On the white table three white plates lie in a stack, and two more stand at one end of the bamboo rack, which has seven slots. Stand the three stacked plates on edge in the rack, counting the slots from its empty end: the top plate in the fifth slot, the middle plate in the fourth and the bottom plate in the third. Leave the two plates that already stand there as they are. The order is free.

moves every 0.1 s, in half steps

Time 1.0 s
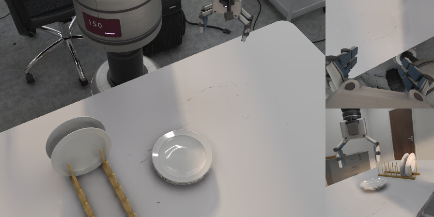C554 R543745502500600500405500531120e490631543

R500526500e495534504
hold
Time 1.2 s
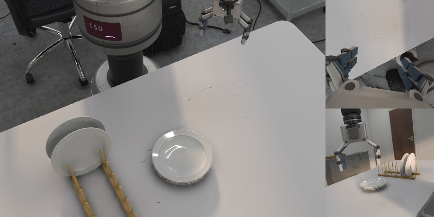C554 R543747502500600500405500531120e490635544

hold
hold
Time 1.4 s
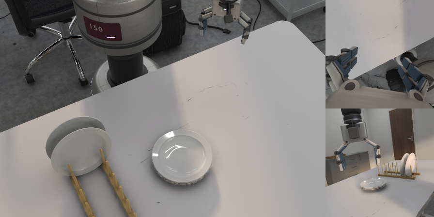C554 R543747502500600500405500531120e490635544

hold
hold
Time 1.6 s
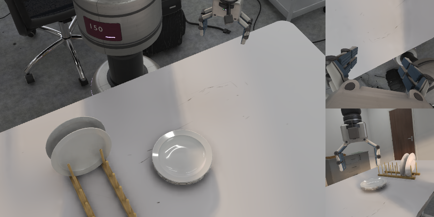C554 R543747502500600500405500531120e490635544

R484516481495508497460
R465532457488516493460
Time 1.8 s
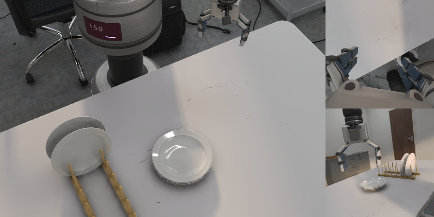C554 R541749500501600498406502534117e489635543

R447546437484522488460
R440548430482524487460
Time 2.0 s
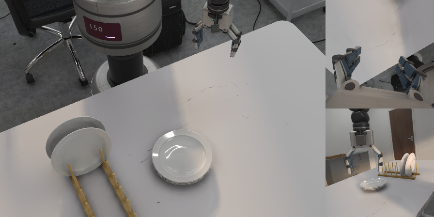C554 R535754493506599492409509542103e487635541

R435552427481526486460
R435552427481526486460
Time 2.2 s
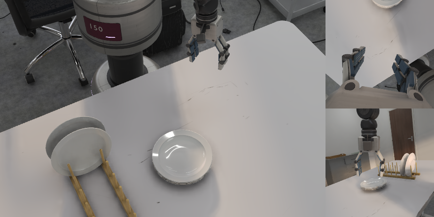C554 R528759486510598484414516549084e485636538

R435550427482524487460
R433550426483524485460
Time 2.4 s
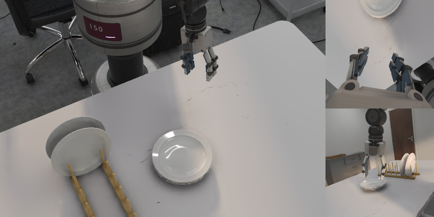C554 R522764478513597478420523555065e483637534

R431550425483526482460
R430548427483524482460
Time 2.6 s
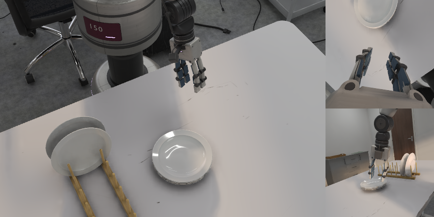C554 R515769471517594471427532560047e480639528

R430548427485524482467
R430546427488522481500
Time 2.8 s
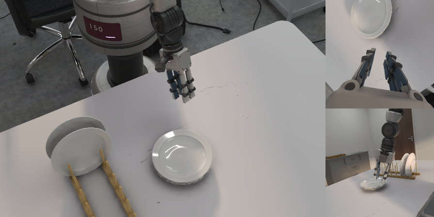C554 R508775464520591465434539564029e478643522

R428542425489520479500
R429540428490520478500
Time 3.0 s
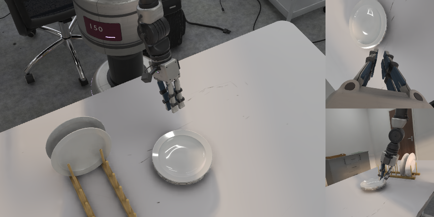C554 R502778458523589461440545566018e473647516

R439536439491518480500
R452532449493514484500
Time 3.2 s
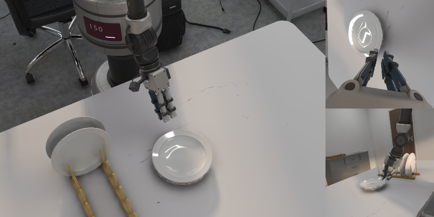C554 R494783450528585456450552569018e468651510

R465524462495510490500
R475516475497506493500
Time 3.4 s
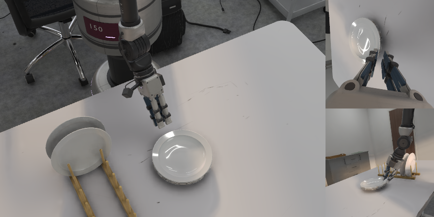C554 R491785447529584454454555570018e465655507

R487508487498504496500
R494504494
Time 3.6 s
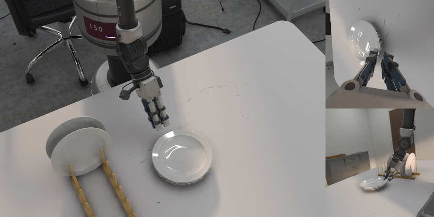C554 R490786446530583453455556570018e464656505

hold
R498502499
hold
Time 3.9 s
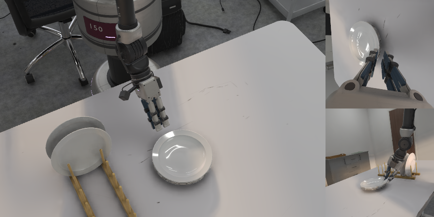C554 R490786446530583453455556570018e464656505

hold
hold
R513516490
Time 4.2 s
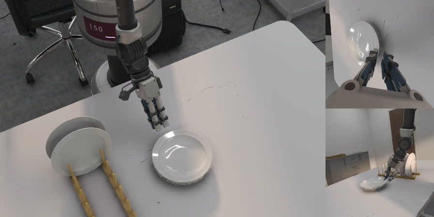C554 R490786446530583453455556570018e464656505

R527532479
R527530475
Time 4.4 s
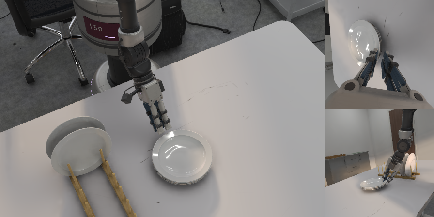C554 R492789444530583453455556570018e466660503

R519512477
R511504486
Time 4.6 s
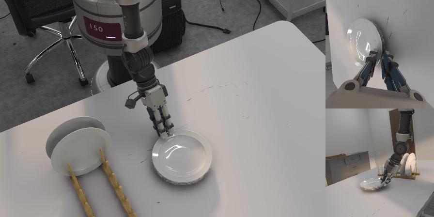C554 R494791441530583453455556570018e467662502

R507506493
hold
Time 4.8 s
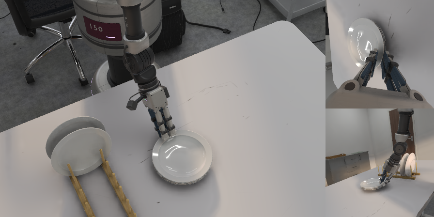C554 R495791440530583453455556570018e467663502

hold
R498502499500500500482
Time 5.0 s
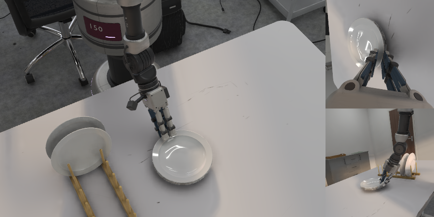C554 R495791440530583453455556570018e468663502

hold
hold
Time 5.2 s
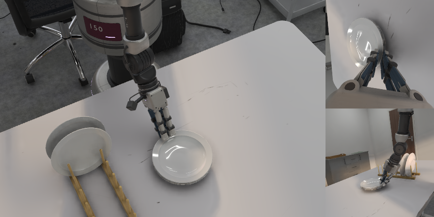C554 R495792440530583453455555570011e467663502

R501500498
hold
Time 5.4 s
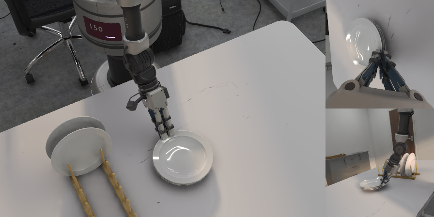C554 R495792440530583453455556570006e467663502

hold
hold
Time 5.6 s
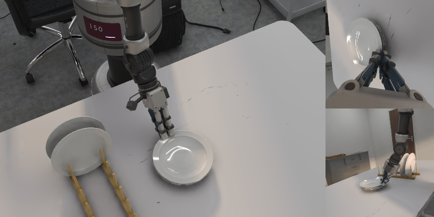C554 R495792440530583453455556570006e467663502

hold
R500500500499500497500
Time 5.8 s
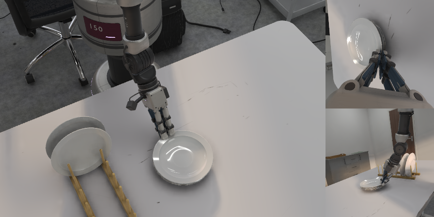C554 R495792440530583453455556570006e467663502

R496492510487500490500
R490484517475500483500
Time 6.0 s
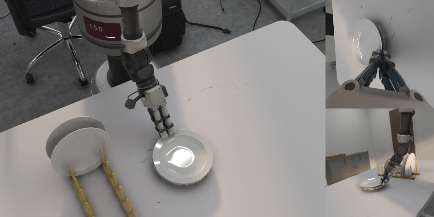C554 R495790441534578448458563566005e467663502

R480484528468500480500
R478490531468500480500
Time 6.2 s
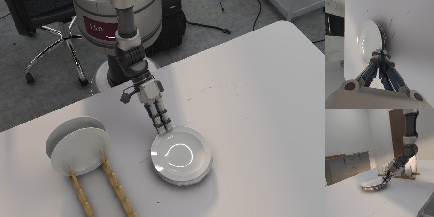C554 R492789444539569439463573558004e464664501

R482500529466500479500
R486504522469500478500
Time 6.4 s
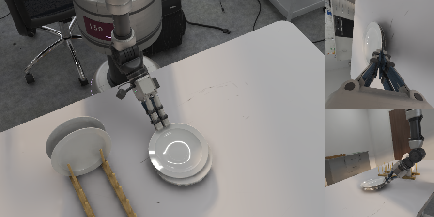C554 R491789447544558431469582548003e462668498

R492506514481500486500
hold
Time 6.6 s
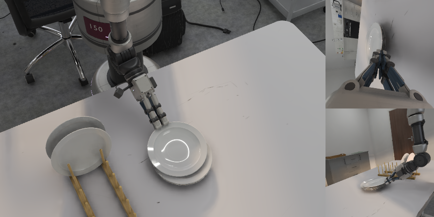C554 R490789448546551428472586543003e460674495

hold
R500502500500500500500
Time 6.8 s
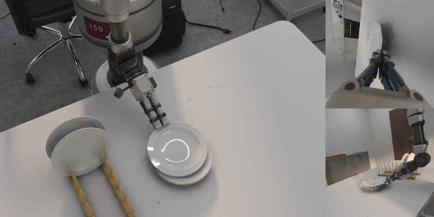C554 R490789448546551428472586543003e460674495

hold
hold
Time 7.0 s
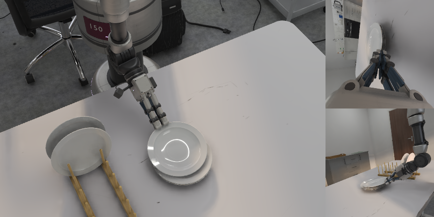C554 R490789448547551428473586543003e460674495

R500500500502500501514
hold
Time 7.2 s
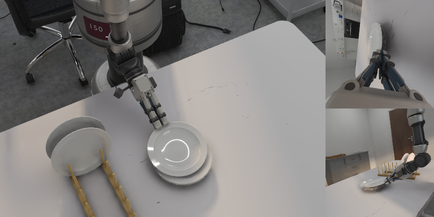C554 R490789448546551428472586543006e460674495

hold
hold
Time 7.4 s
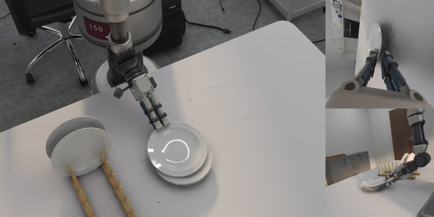C554 R490789448546552428472586544020e460674495

hold
R500500500
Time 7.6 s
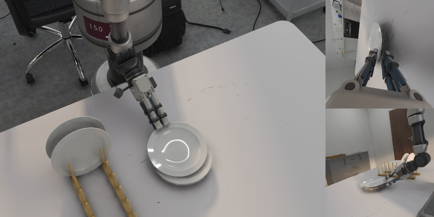C554 R490789448546552428472586544020e460674495

R503502495495500497500
R507506488488500493500
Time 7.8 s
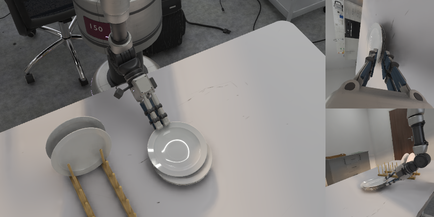C554 R490789447547549427473587542020e460675495

R509508485486500492500
R510508487486500492500
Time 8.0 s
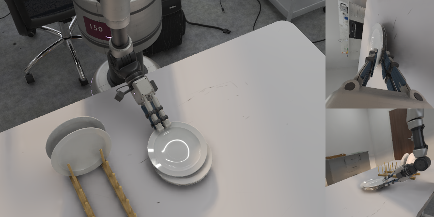C554 R491790445548544424476590537020e460679493

R508504491490500494500
hold
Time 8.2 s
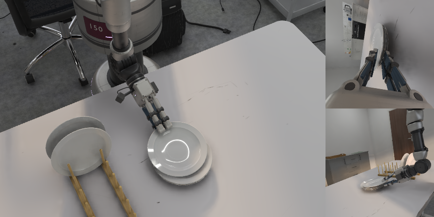C554 R492791445549541423478591534020e461682492

hold
hold
R503502495
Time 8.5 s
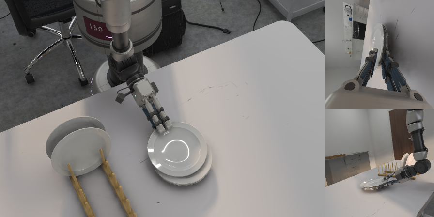C554 R492791445549540423478591534020e461683492

R506502490
R505502491
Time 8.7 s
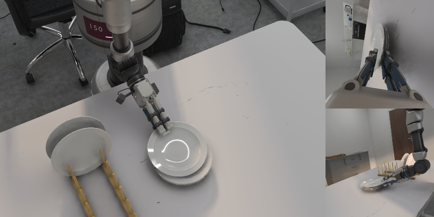C554 R493791444549540423478591534020e461683492

hold
hold
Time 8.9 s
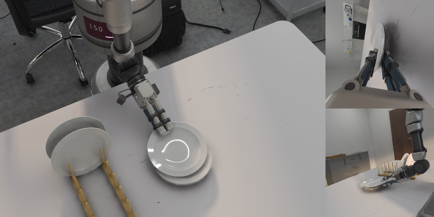C554 R493791443549541423478591534020e462683492

hold
R500500500500500500480
hold
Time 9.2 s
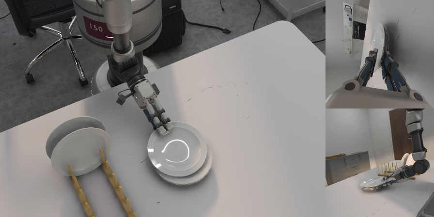C554 R493791443549541423478591534019e462683492

hold
hold
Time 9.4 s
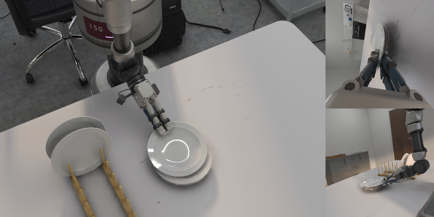C554 R493791443549541423478591534007e462683492

hold
hold
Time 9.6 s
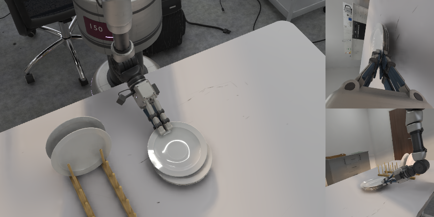C554 R493791443549541423478591534006e462683492

hold
hold
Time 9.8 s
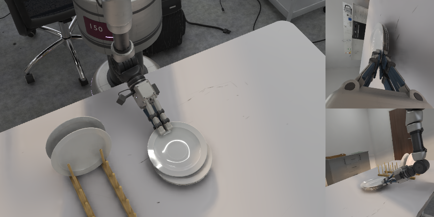C554 R493791443549541423478591534006e462683492

R497482501
R496454502500500500500
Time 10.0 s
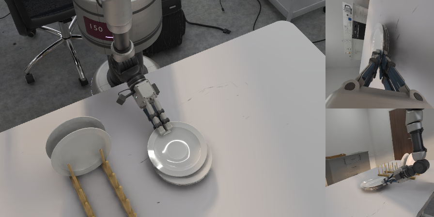C554 R493790444549541423478591535006e461682492

R487424494504502505500
R478406482510506513500
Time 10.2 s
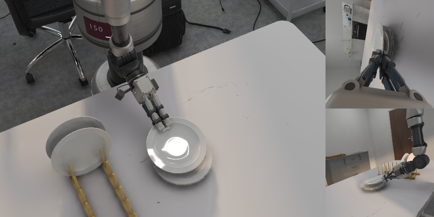C554 R492783443548543424476590536006e460673495

R471402468515508521500
R466406463519510523500
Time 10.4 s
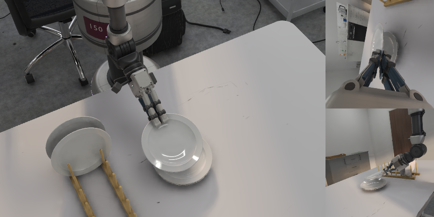C554 R489773440543551425471586542006e459659502

R463412461518510525500
R462414463519510526500
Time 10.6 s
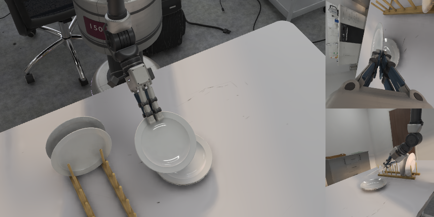C554 R485764436535560428465579550006e458648510

R464418464519510526500
R463420465519512526500
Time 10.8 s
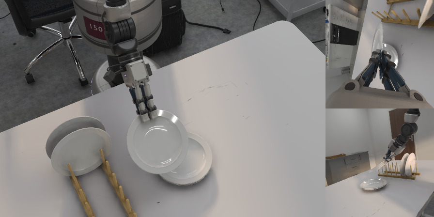C554 R481756433526569432460571557006e457641517

R462424467519512526500
R460424466518512528500
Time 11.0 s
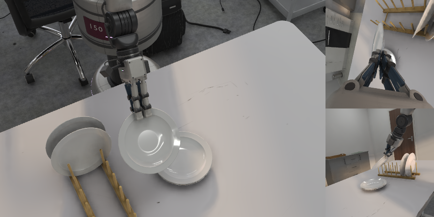C554 R477748430516576437456563564006e457637522

R458428465518512528500
R455430466520512529500
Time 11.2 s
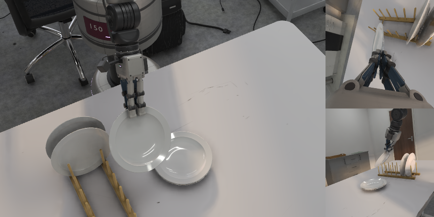C554 R473741427506582442453553570006e457635525

R451436465521512527500
R450446467520512529500
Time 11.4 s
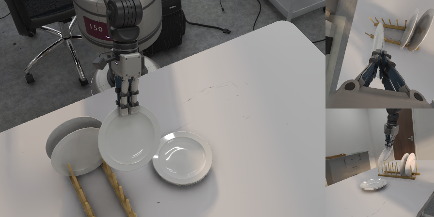C554 R468734423495586450451542577006e458635524

R449458469520512529500
R449468469520512529500
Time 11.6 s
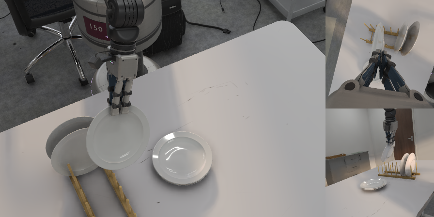C554 R463729420484589457451531582006e458638521

R448480470521512527500
R450492471523512528500
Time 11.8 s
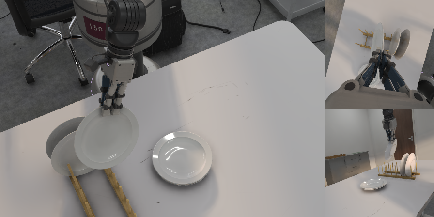C554 R458727418474590465453520586006e459642516

R452506475521512527500
R459516479519510523500
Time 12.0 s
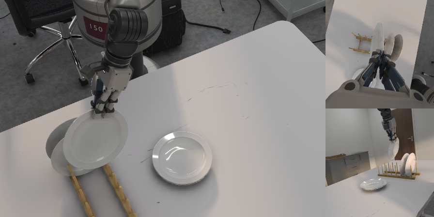C554 R452727415464590474455508589006e460649510

R466518486516508517500
R476516490512506512500
